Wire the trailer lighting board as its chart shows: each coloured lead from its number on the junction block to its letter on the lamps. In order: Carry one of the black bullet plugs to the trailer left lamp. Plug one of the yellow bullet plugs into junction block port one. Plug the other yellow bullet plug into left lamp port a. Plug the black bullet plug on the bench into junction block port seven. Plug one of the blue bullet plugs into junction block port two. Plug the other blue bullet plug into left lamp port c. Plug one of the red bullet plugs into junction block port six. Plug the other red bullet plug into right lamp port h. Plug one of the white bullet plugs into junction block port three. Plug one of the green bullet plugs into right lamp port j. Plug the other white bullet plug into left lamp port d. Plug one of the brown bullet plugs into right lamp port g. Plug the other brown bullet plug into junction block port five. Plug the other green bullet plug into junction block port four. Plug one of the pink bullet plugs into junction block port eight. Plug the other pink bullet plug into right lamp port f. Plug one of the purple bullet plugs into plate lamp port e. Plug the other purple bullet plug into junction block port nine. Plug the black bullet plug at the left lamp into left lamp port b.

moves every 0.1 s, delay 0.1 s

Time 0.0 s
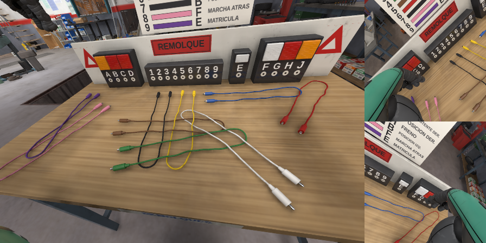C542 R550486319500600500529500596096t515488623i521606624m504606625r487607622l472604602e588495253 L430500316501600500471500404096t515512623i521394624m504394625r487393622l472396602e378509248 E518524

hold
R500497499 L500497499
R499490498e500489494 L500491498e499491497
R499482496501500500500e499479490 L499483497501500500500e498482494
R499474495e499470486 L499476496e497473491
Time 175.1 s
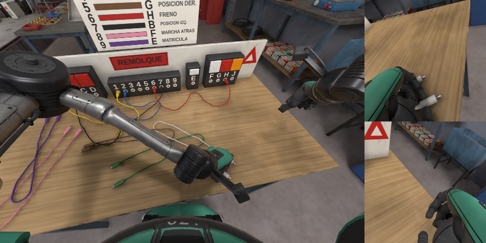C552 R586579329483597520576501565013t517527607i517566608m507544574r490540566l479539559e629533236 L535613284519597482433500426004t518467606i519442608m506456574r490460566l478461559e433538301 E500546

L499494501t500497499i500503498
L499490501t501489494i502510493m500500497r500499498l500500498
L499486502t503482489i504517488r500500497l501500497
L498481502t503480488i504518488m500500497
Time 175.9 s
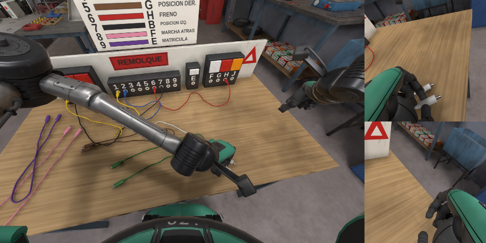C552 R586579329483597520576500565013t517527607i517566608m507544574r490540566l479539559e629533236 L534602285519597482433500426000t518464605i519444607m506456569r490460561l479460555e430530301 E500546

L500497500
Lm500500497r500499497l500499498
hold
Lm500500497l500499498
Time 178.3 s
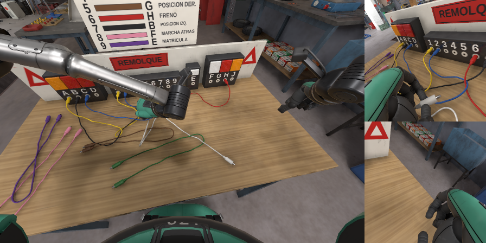C552 R586579329483597519576501565013t517527607i517566608m507544574r490540566l479539559e629532236 L473591335497594535594515470000t518464605i519444607m506455562r490458556l478459551e424515297 E500546

L456507541502465503500e508512505
L455509541501468503500e507516505
L456513539501474503500
L464512533501484502500
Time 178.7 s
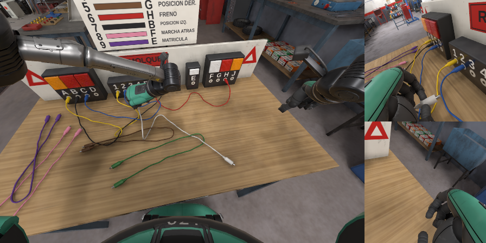C552 R586579329483597520576500565013t517527607i517566608m507544574r490540566l479539559e629533236 L455594351478593530597518516000t518464605i519444607m506455562r490458556l478459551e427518299 E500546

L473513526501492501500
L484511517
L492509510
L497505504500501501500
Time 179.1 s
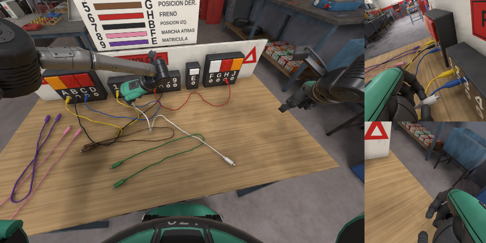C552 R586579329483597520576500565013t517527607i517566608m507544574r490540566l479539559e630533236 L445599361473592528594519527000t518464605i519444607m506455562r490458556l478459551e429525300 E500546

Lt501484491i503516490r500499499l500499499
Lt501489494i502512493m500499499
Lt501492496i502509495
hold
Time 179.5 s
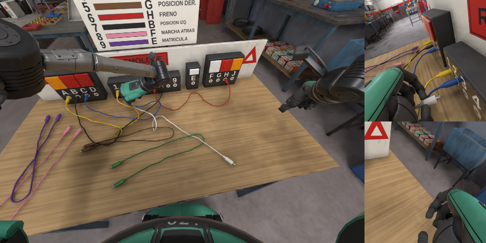C552 R586579329483597520576501565013t517527607i517566608m507544574r490540566l479539559e629533236 L445600361473592528594520527001t517465606i521444608m506455562r490457555l478458550e429525300 E500546

hold
hold
hold
hold
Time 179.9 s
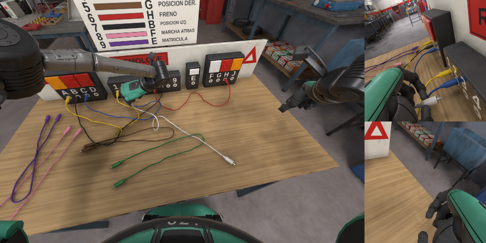C552 R586579329483597520576501565013t517527607i517566608m507544574r490540566l479539559e629533236 L445600361473592528594520526001t517465606i521444608m506454562r490457555l478458550e429525300 E500546

hold
hold
hold
hold
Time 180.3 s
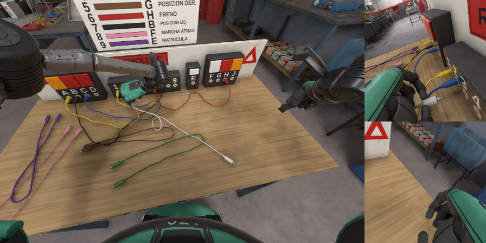C552 R586579329483597520576501565013t517527607i517566608m507544574r490540566l479539559e629533236 L445600361473592528594520526001t517465606i521444608m506454562r490457555l478458550e429525300 E500546

hold
hold
hold
hold
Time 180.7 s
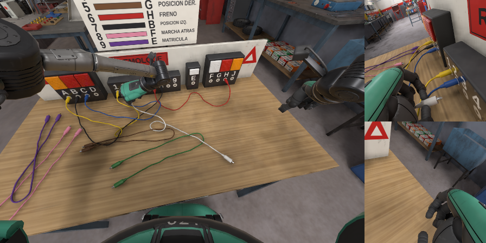C552 R586579329483597520576501565013t517527607i517566608m507544574r490540566l479539559e629533236 L445600361473592528594520526001t517465606i521444608m506454562r490457555l478458550e429525300 E500546

L499503505498498499500
L497507510496497499500
L496509513494496498500
L496508513494496498500t503489494i500511494m500501501l500500501
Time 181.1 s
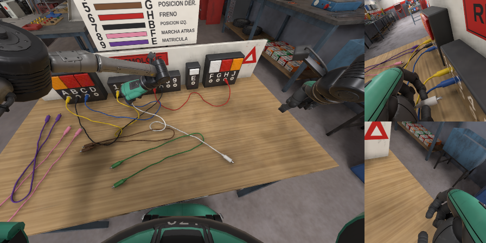C552 R586579329483597520576500565013t517527607i517566608m507544574r490540566l479539559e629533236 L444601364473593524594520528001t517465606i521444608m506454562r490457555l478458550e431527301 E500546

L497506511495496499500t503486492i500513492
L498504508497497499500t503484491i501515491
L499502504t503482489i503516489
hold
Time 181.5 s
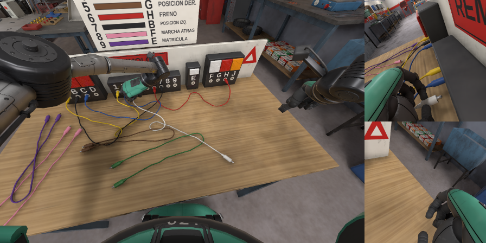C552 R586579329483597519576501565013t517527607i517566608m507544574r490540566l479539559e629533236 L443604367474595517593520532000t518465606i520444608m506455562r490457555l478458551e437532302 E500546

Lt503481489i503517489
hold
hold
hold
hold
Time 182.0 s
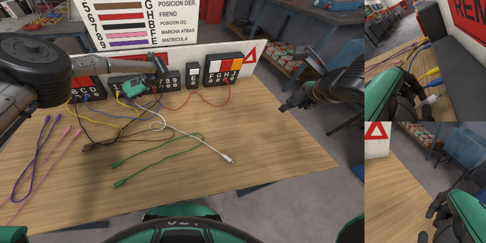C552 R586579329483597520576501565013t517527607i517566608m507544574r490540566l479539559e629533236 L443604367474595517593520532000t519465606i519444608m506455562r490457555l478458551e437532302 E500546

L499499500
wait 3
L500500503499505500500
L500501507498510500500
L500500508498509500500
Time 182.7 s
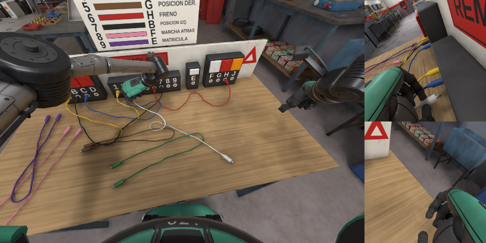C552 R586579329483597520576501565013t517527607i517566608m507544574r490540566l479539559e629533236 L443604368474595517593520530000t519465606i519444608m506455562r490457555l478458551e437532302 E500546

L500500506
L499499506
L499500506
L499500506
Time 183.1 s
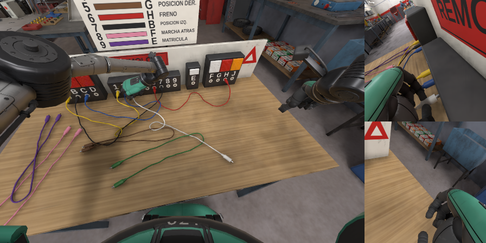C552 R586579329483597520576501565013t517527607i517566608m507544574r490540566l479539559e629533236 L442604371476595517595520522000t519465606i519444608m506455562r490457555l478458551e438532302 E500546

L499500506
L499499505t501481489i504519488
Lt502479487i505520486
hold
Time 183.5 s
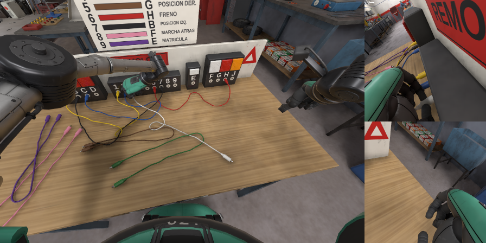C552 R586579329483597520576500565013t517527607i517566608m507544574r490540566l479539559e629533236 L442604373476595517595520522000t518464606i519444608m506455562r490457555l478458551e439533302 E500546

hold
hold
hold
L499500505
L499500508
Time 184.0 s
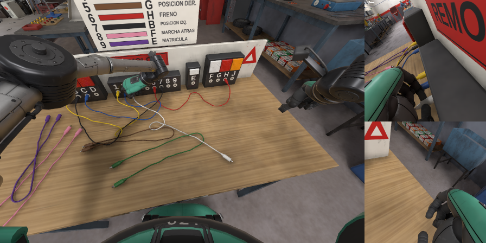C552 R586579329483597520576500565013t517527607i517566608m507544574r490540566l479539559e629533236 L442604373476595518595520522000t518464606i518443608m506455562r490457555l478458551e439533302 E500546

L499500509
L500499509
L501500508
L500500507
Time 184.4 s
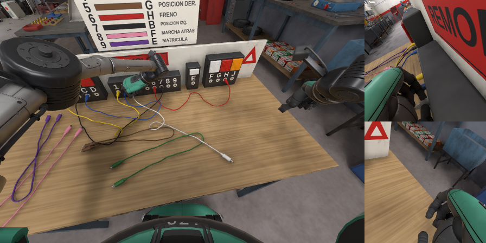C552 R586579329483596520576500565013t517527607i517566608m507544574r490540566l479539559e629533236 L442604375476595517595520522000t517464605i518443608m506455562r490457555l478458551e441534303 E500546

L498500507
L497500507
L497500507
L498500508
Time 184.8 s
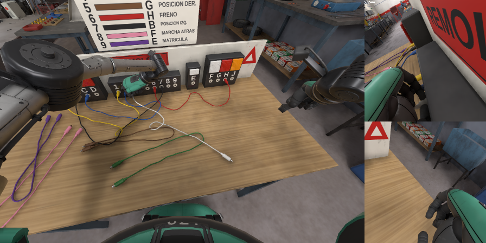C552 R586579329483596520576500565013t517527607i517566608m507544574r490540566l479539559e629533237 L442604375476595518595520523000t516464605i518443608m506455562r490457555l478458551e441535303 E500546

L500500508
hold
hold
hold
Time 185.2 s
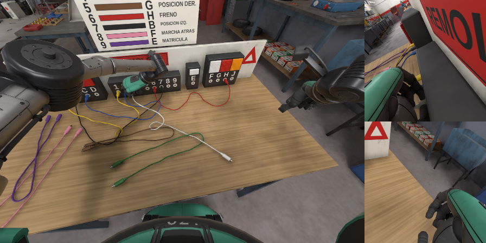C552 R586579329483596520576500565013t517527607i517566608m507544574r490540566l479539559e630533237 L442604375476595518595520523000t515463605i518443608m506455562r490457555l478458551e441535303 E500546

R490502501500492500500 L501500504
R479504500500483500500 L501500500t504484491i504517490
R463505497500472500500 L502500500t501494497i501506497
R452506495500464500500 Lt499500500i500500501
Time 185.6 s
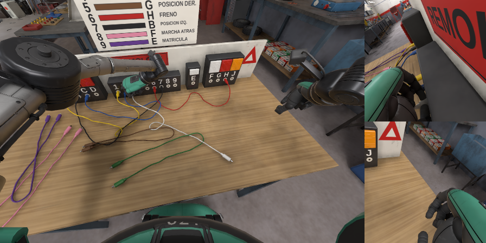C552 R581580328480597517566500575013t517527607i517566608m507544574r490540566l479539559e630533235 L442604374476595518595520522000t516464606i518443608m506455562r490457555l478458551e440534302 E500546

R443507492500460500500 L502499501t499501500i500499500
R439507491500459500500 L502497499t500502500i500499499
R436507490500460501500 L504491497t500503501i500499499
R434508490500461501500e495484534 L504485494t500505501i500498499
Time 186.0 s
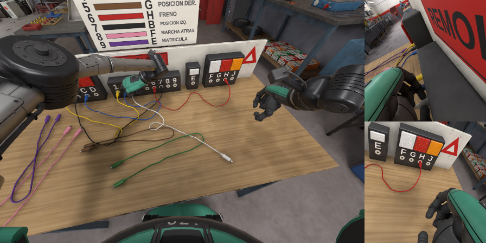C552 R558582324475597504517500598013t517527607i517566608m507544574r490540566l479539559e629532238 L442603374476595518595520522003t515465606i518440609m506455562r490457555l478458551e439533302 E500546

R433508489500464501500e489480544 L502481488500501500500t500502500i500498499
R433507489501467501500 L498479482500504499500t501501499i500497499m500501504r500502504l501502502
R436508488501472501500 L491478474500510497500t501504500i499495499m500501506r500501503l500501502
R440507489500477501500 L484476468501516496500m500500507r500502507l500501504
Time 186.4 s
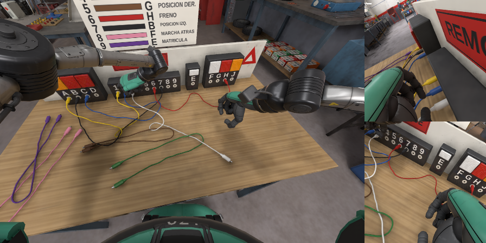C552 R532586319475597492470500595013t517527607i517566608m507544574r490540566l479539559e625525254 L443596369477595519596519518007t516468606i518437608m506456564r490458557l478459552e434527301 E500546

R440507488500481500500 L477476461501522495500t501504500m500500506r500501504l500501503
R437508487500483500500e460483553 L472476457500527494500t501502500m500500506l501502505e457479477
R434509486500487501500e453486553 L467478456499530493500r500500502l501501504e422481441
R434510486501492501500e448495550 L464481456498532491500r500500502l501501503e420495426
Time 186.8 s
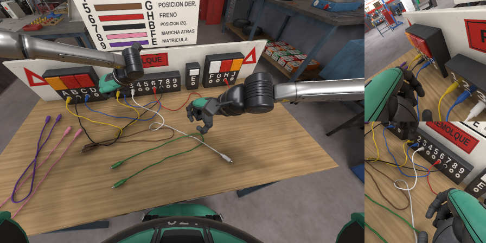C552 R505590313479597485444501583013t517527607i517566608m507544574r490540566l479539559e608518280 L432586352492596526598513482013t517473606i517433607m506456573r490459562l478461557e401511284 E500546

R434510484 L463483456498531491500r500500502e424514414
R436510484 L465486459497529493500r500500502l500500501
R438509485500500501500 L470488464498525494500r500500502l500500501
R438511483 L475491471498519496500
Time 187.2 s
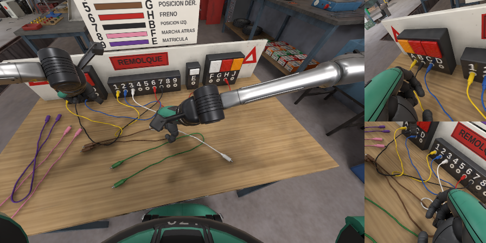C552 R483593308479597485442500581013t517527607i517566608m507544574r490540566l479539559e592520293 L421580337511597523585503448013t517473606i517433607m506456574r490459565l478461559e380516257 E500546

R437512481 L480494478498512498500
R436514479 L485496485
R442514478 L491498491
R455514479 L496499496500500500500
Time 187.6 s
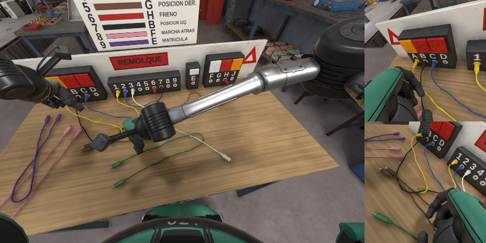C552 R455599298479596484441501581013t517527607i517566608m507544574r490540566l479539559e561528303 L413577329516597520577500436013t517473606i517433607m506456574r490459566l478461560e373534234 E500546

R470512482
R485509486
R494506490
R499503495
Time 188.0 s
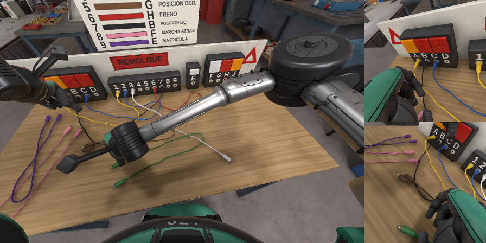C552 R447603293479596485442500581013t517527607i517566608m507544574r490540566l479539559e552532303 L413577328517597520577500436013t517473606i517433607m506456574r490459566l478461560e373535233 E500546

hold
hold
hold
R498513497
R496525494500499500500
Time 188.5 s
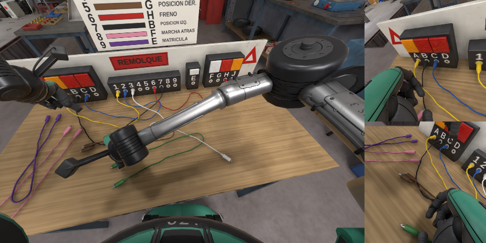C552 R447603292478596485442500581013t517527607i517566608m507544574r490540566l479539559e551533303 L413577328517597520577500436013t517473606i517433607m506456574r490459566l478461560e373534233 E500546

R496528494
R497520498
R499513499
R500508500
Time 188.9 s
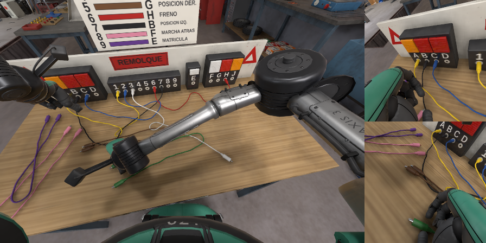C552 R445613290479596484441500581013t517527607i517566608m507544574r490540566l479539559e548539302 L413577328517597520577500436013t517473606i517433607m506456574r490459566l478461560e373534233 E500546

hold
R501501500
hold
hold
R501500499t500505500i500495500
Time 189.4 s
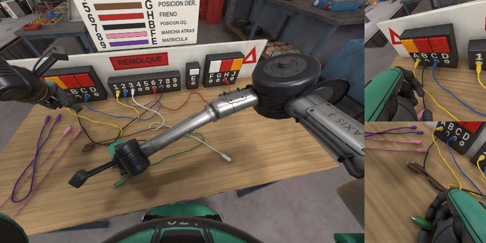C552 R445615290479596484441500581012t517528606i517566608m507544574r490540566l479539559e548539302 L413577328517597520577500436013t517473606i517433607m506456574r490459566l478461560e373534233 E500546

R501499499
hold
Ri501495500
Rt500501500i501495500
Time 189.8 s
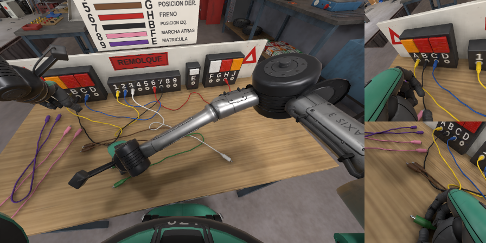C552 R445614290479596484441500581006t517532606i518562608m507544574r490540566l479539559e548539302 L413577328517597520577500436013t517473606i517433607m506456574r490459566l478461560e373534233 E500546

Rt500501500i501495500
R501498500t500503500i500495500
R501495500t500503498i500497498
R501491500t501511494i502490493m500500498r500500498l500500498
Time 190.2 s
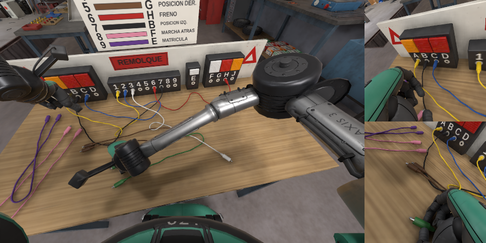C552 R446614290478596484441500581002t517533607i518557609m507544574r490540566l479539559e548539302 L413577328517597520577500436013t517473606i517433607m506456574r490459566l478461560e373534233 E500546

R501488501t503518488i504483487m500500497r500500497
R502484501t503520488i504482487m500500497l501500497
R503480501t503520489i504481488m500500497r500500497
R503477501m500500497r500500497l501501498
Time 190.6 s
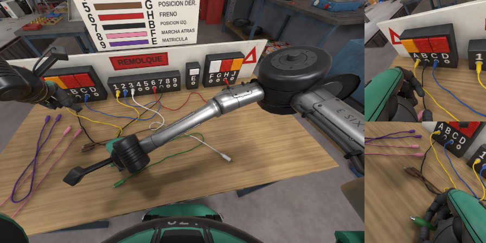C552 R446608290478596485441500581000t518535605i519556607m507544570r490540563l479539557e550535302 L413577328517597520577500436013t517473606i517433607m506456574r490459566l478461560e373534233 E500546

R502478501m500500497l500500498
R501486501t503520488i504481487m500500497r500500497l500500498
hold
R500499500m500500497r500501497l500501498
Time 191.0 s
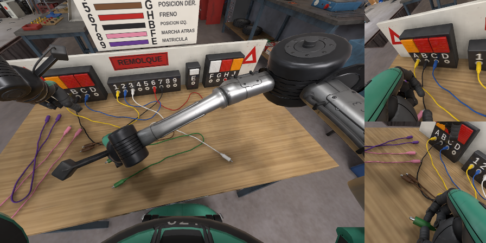C552 R447602291478596485441500581000t518535605i519556607m507544567r490540559l479540554e551532303 L413577328517597520577500436013t517473606i517433607m506456574r490459566l478461560e373534233 E500546

hold
Rm500500497r500501498l500501498
R504495502500501500500
R509487506500505500500
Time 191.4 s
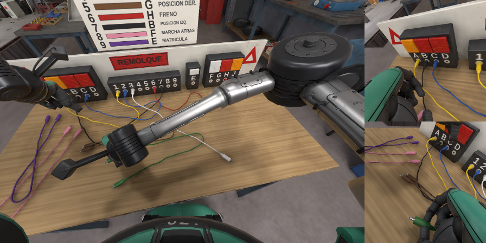C552 R447602291478596485441500581000t518535605i519556607m507544564r490541557l478541552e551532303 L413577328517597520577500436013t517473606i517433607m506456574r490459566l478461560e373534233 E500546

R521481514499511500500m500501499r500501499l500501499
R535481523498519500500
R545484531498524500500
R549488534498526500500r500502499
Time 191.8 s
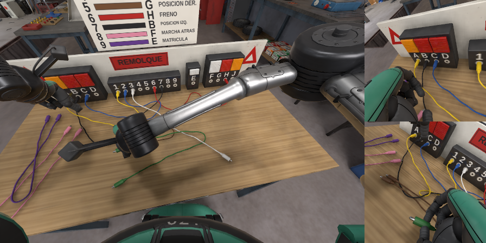C552 R459594299475596488461501592000t518535606i519556608m507545563r490542556l478542551e562528302 L413577328517597520577500436013t517473606i517433607m506456574r490459566l478461560e373535233 E500546

R550491534497527500500
R550493534497527500500
R550495534498527500500
R550497534498527500500
